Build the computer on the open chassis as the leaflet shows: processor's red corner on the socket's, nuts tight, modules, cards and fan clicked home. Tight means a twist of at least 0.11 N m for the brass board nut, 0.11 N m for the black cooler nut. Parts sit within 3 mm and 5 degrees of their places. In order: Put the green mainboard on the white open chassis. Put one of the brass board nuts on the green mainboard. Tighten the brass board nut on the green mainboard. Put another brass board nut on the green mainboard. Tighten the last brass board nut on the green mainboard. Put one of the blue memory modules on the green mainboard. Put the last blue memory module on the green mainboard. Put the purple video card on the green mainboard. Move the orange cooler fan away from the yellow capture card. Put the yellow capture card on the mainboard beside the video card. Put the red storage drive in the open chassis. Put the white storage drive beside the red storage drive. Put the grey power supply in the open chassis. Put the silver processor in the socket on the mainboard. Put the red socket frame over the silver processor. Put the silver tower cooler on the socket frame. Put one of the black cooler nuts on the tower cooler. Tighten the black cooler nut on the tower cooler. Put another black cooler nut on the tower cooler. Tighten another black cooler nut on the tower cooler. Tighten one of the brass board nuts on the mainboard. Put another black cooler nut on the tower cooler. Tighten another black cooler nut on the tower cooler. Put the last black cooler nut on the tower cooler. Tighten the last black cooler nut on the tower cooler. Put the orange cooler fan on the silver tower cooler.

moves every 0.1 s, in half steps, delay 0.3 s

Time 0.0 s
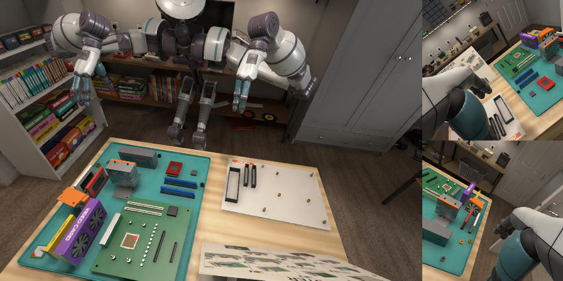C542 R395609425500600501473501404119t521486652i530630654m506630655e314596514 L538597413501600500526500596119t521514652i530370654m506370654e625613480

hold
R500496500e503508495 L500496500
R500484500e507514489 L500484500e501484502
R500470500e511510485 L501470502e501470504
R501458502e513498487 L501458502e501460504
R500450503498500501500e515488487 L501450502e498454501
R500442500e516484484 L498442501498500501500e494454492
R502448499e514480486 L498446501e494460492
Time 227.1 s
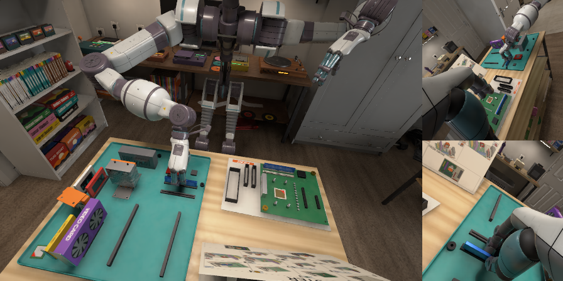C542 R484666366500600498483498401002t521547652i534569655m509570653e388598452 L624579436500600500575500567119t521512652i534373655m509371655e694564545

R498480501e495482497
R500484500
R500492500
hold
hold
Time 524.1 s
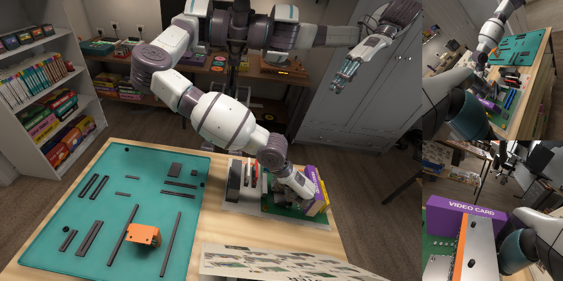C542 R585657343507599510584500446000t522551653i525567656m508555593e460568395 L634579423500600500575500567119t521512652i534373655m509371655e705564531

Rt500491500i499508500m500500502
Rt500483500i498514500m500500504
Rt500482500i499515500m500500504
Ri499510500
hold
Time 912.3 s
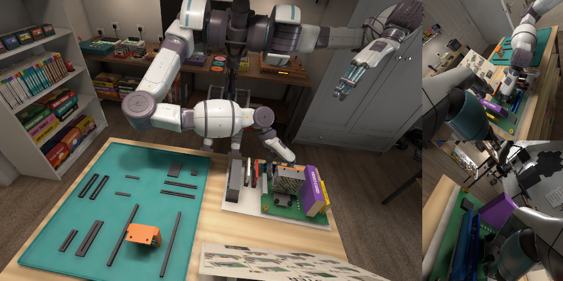C542 R580661372492594467587491452009t522538653i523578655m509555585e446608397 L632579411500600500574500567119t521512652i534373655m509371655e702563519

R497498500503464497500m499501502
R497498500503464497500t499500501m499501502
R497502500503464497500m500501503
R496500498502464496500m500500502
R496502498500464497500e496430483
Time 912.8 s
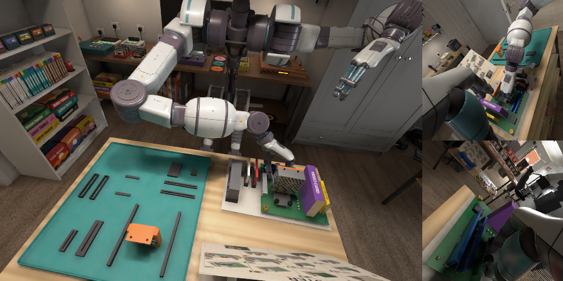C542 R580661372502595468598492481008t522538653i523579655m509554591e440597395 L632579410500600500574500567119t521512652i534373655m509371655e702563519

R496504498500466497500
R497502497500476497500
hold
hold
hold
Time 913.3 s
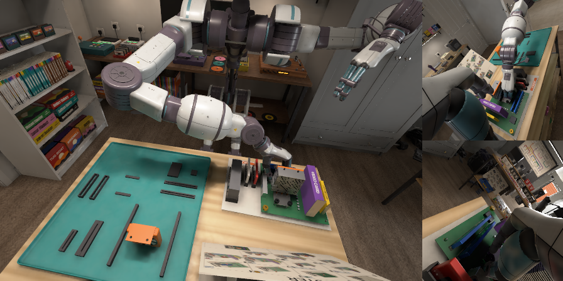C542 R579662372514595470599490513008t521538654i523578655m508554593e437582391 L632579411500600500574500567119t521512652i534373655m509371655e702563519

Rt500502500i500498500
Rt500506500i500494500
Rt500506500i501494500
Rt500506500i501493500
Rt500501499i501493499
Rt501508498i501493498m500500499
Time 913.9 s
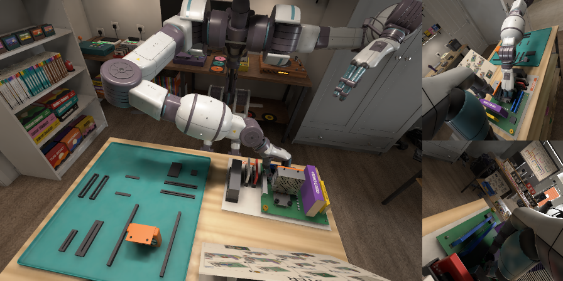C542 R579662372515595471598489515006t521539654i523577655m508554593e437579391 L632579410500600500574500567119t521512652i534373655m509371655e702563519

Rt501515495i502487495m500500496
Rt502522493i503481493
Rt502522493i503481493m500500496
Rm500500496
R503502500t502519494i503483494m500500496
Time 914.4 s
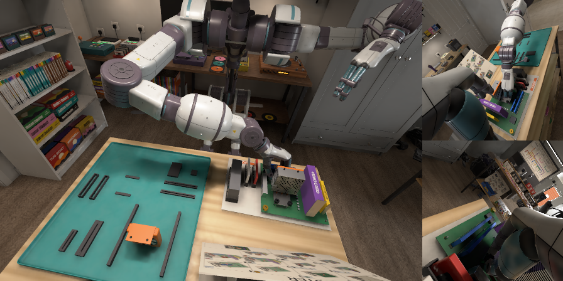C542 R579661372515595471598489515001t521542654i524572655m508554591e437579391 L632579411500600500574500567119t521512652i534373655m509371655e702563519

R503504500501506502500t503521493i504481493m500500496
R503504500501512502500m500500496
R501504502498516501500t503521493i503481493m500500496
R503504503498518501500m500500496
R501504502498512501500
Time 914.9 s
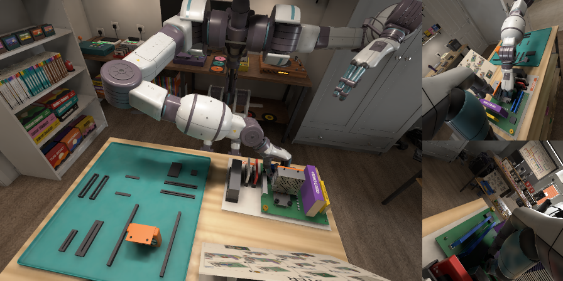C542 R579661372514595471599489512001t521542654i525572655m508554585e437580391 L632579411500600500574500567119t521512652i534373655m509371655e702563519

R502504499500506500500i503482493m500501497
hold
hold
R500504500500506503500
R501504502500514503500
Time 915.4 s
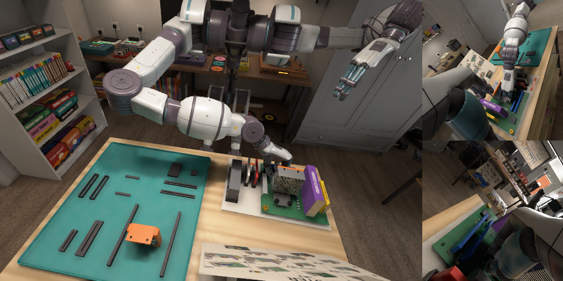C542 R579661372511595470599489501001t520542654i525571655m509555580e436588393 L632579411500600500574500567119t521512652i534373655m509371655e702563519

R503504500498518501500
R502504499498518501500t506522493i502483494
R500504500500512500500
hold
hold
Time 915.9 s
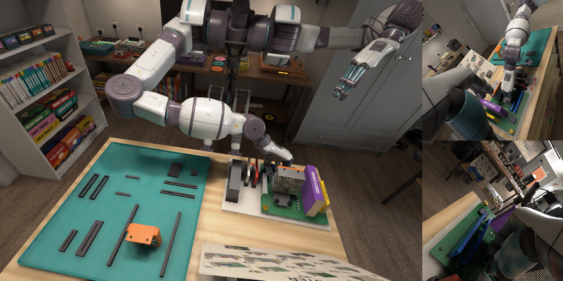C542 R579661372508595469599489492001t519541654i525571655m509555579e437592394 L632579411500600500574500567119t521512652i534373655m509371655e702563519

R502504499500508503500
R502504499500516503500e510518502
R502504499498518501500
R502504499498516501500
R502504499500510500500
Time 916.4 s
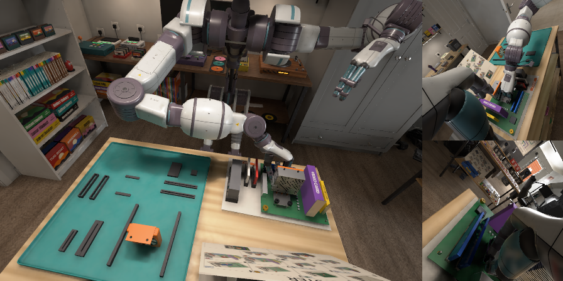C542 R579661372505595469598490485001t520542654i524571655m509555579e437596395 L632579411500600500574500567119t521512652i534373655m509371655e702563519

hold
hold
R502504499498508501500
R502504499498516501500
R502504499500520500500
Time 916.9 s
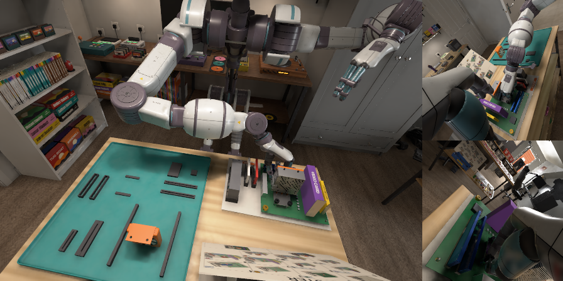C542 R579661372502595468596489476001t520542654i524571655m509555579e438600396 L632579411500600500574500567119t521512652i534373655m509371655e702563519

R502504499500518500500
hold
R502504499500504503500
Rt506522493
R500504500
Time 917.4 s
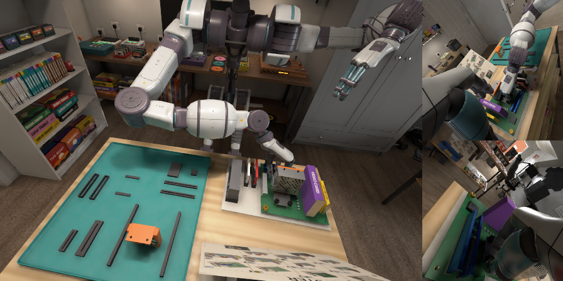C542 R580661372499595468592489463001t521542654i524571655m509555579e441605398 L632579411500600500574500567119t521512652i534373655m509371655e702563519

R500504500500502500500
R500504500500508500500
R502504499500512500500
R502504499500516500500e514512498
R502504499500516500500
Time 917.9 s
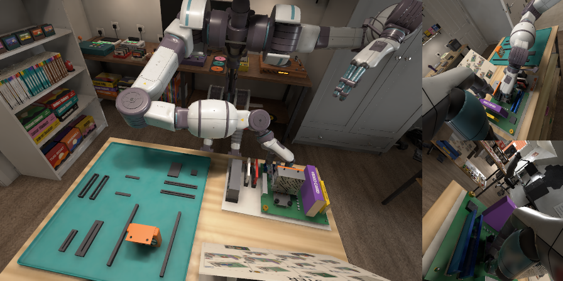C542 R580661372497595468591490460001t521542654i524572655m509555579e442607398 L632579411500600500574500567119t521512652i534373655m509371655e702563519

R503504500498516501500
R503504500498516501500
hold
hold
R500500500500500500500
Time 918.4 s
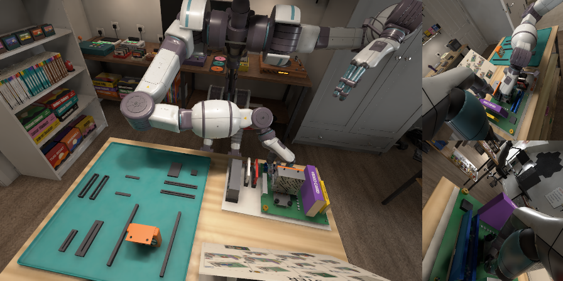C542 R580661372493595468585489449001t521542654i524572655m509555579e444610398 L632579411500600500574500567119t521512652i534373655m509371655e702564519

hold
hold
hold
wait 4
Rt506520493i503483494
Rt502510497i501492497
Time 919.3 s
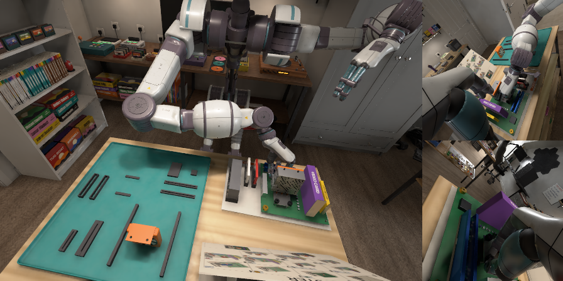C542 R579661372493595469584489447001t521542654i524572655m509555579e445611398 L632579410500600500574500567119t521512652i534373655m509371655e702564519

Rt499500500i499500500
Rt500499500i500501500
Rt500499500
Ri500501500
Rt501499500i500501500
Rt501496500i499505500m500500501
Rt501496499i499505499m500499506
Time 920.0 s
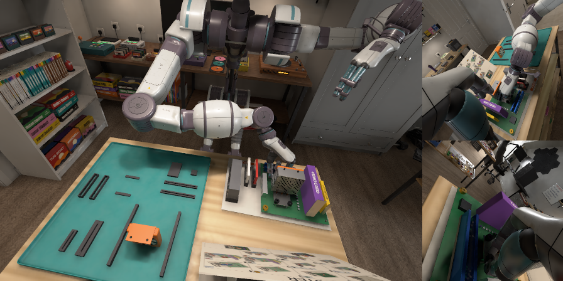C542 R580661372493595469584489447005t521540654i524574655m509555579e445611398 L632579411500600500574500567119t521512652i534373655m509371655e702564519

Rt500498499i499504499m500499505
Rt500501500i500501500m500499509
R500500500501496502500m500500506
R500502500501492504500m500501505
R499500498501484504500t500501500m500500503
R500498500504474502500m500500503
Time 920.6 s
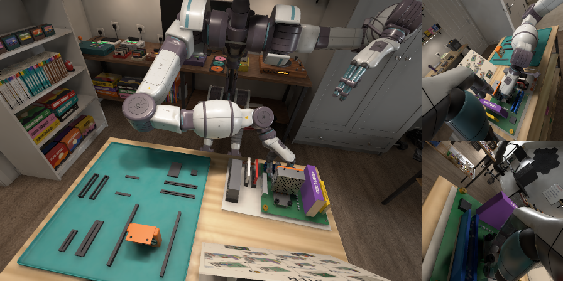C542 R580661372493595469584489447009t522537653i523579655m509554586e445611398 L632579411500600500574500567119t521512652i534373655m509371655e702564519

R497496500504468499500
R496496498506466498500m500500502
R497498500506466498500e474454491
R497498500503468497500m500500501
R497500500503466497500
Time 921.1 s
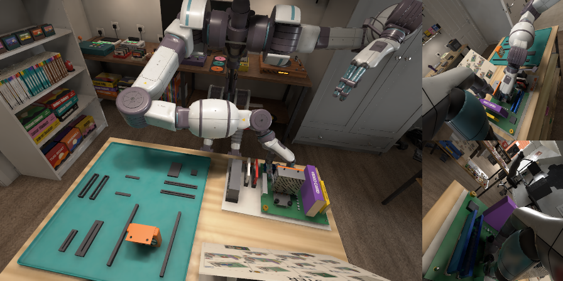C542 R580661372497595469594492466008t522538654i523579655m509554591e442605396 L632579410500600500574500567119t521512652i534373655m509371655e702564519

R497500500503466497500
R497498497502466496500e493438485
R497498500500466497500
R497500500500466497500
R497502500500466497500
